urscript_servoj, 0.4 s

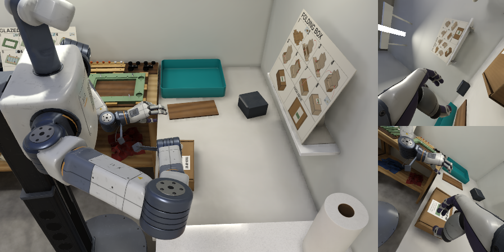R joints 95 41 -122 127 71 -27 13, 356 -41 978, -8 2 -100, 19 98 1, 34, tips 15 23 124, 24 71 125, 6 71 125, -10 40 66, -22 39 59. L joints -25 51 -46 128 -89 -73 88, 353 255 952, 78 35 -51, -59 19 -78, 60, tips 15 -9 125, 24 -84 125, 6 -84 125, -10 -40 66, -22 -39 60. Torso joints 796. Base. Camera 328 -779 1854, 11 72 -68, 99 -15 1
servoj([1.6622, 0.7233, -2.1332, 2.2181, 1.2408, -0.4755, 0.2346]) # right
rq_move(165) # right
set_thumb([0.015, 0.023, 0.124]) # right
set_index([0.024, 0.071, 0.125]) # right
set_middle([0.006, 0.071, 0.125]) # right
set_ring([-0.010, 0.040, 0.066]) # right
set_little([-0.022, 0.039, 0.059]) # right
servoj([-0.4432, 0.8916, -0.8107, 2.2277, -1.5534, -1.2659, 1.5355]) # left
rq_move(96) # left
set_thumb([0.015, -0.009, 0.125]) # left
set_index([0.024, -0.084, 0.125]) # left
set_middle([0.006, -0.084, 0.125]) # left
set_ring([-0.010, -0.040, 0.066]) # left
set_little([-0.022, -0.039, 0.060]) # left
set_torso([0.796])
set_base([0.000, 0.000, 0.0000])

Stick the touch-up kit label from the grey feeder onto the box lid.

servoj([1.7247, 0.7960, -2.1651, 2.2575, 1.3472, -0.4756, 0.1243]) # right
set_ring([-0.010, 0.041, 0.065]) # right
set_little([-0.021, 0.039, 0.059]) # right
servoj([-0.4432, 0.8913, -0.8102, 2.2275, -1.5524, -1.2661, 1.5350]) # left
rq_move(97) # left
set_thumb([0.015, -0.010, 0.125]) # left
set_little([-0.021, -0.039, 0.060]) # left
